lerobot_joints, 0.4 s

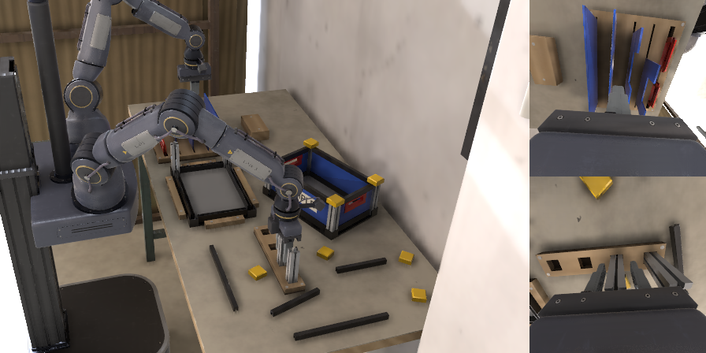R joints 29 41 -3 73 -18 57 -21, 501 -484 42, 0 0 -100, -1 -100 0, 45. L joints -10 20 -17 102 -17 57 -87, 440 277 146, 0 0 -100, -100 0 0, 0. Torso joints 503. Base. Camera 6 -1636 1086, 29 79 -54, 95 -32 4
{"right_j1.pos": 28.6, "right_j2.pos": 41.2, "right_j3.pos": -2.7, "right_j4.pos": 72.9, "right_j5.pos": -18.4, "right_j6.pos": 56.8, "right_j7.pos": -21.0, "right_grip.pos": 41, "left_j1.pos": -10.2, "left_j2.pos": 20.3, "left_j3.pos": -17.4, "left_j4.pos": 102.2, "left_j5.pos": -16.7, "left_j6.pos": 57.2, "left_j7.pos": -87.0, "left_grip.pos": 0, "t1.pos": 503.3, "forward.pos": 0.0, "left.pos": 0.0, "turn_left.pos": 0.0}

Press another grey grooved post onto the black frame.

{"right_j1.pos": 28.8, "right_j2.pos": 41.5, "right_j3.pos": -2.6, "right_j4.pos": 73.3, "right_j5.pos": -18.5, "right_j6.pos": 56.0, "right_j7.pos": -20.9, "right_grip.pos": 41, "left_j1.pos": -10.2, "left_j2.pos": 20.3, "left_j3.pos": -17.5, "left_j4.pos": 102.2, "left_j5.pos": -16.8, "left_j6.pos": 57.2, "left_j7.pos": -87.0, "left_grip.pos": 0, "t1.pos": 503.3, "forward.pos": -0.1, "left.pos": -0.1, "turn_left.pos": 0.0}
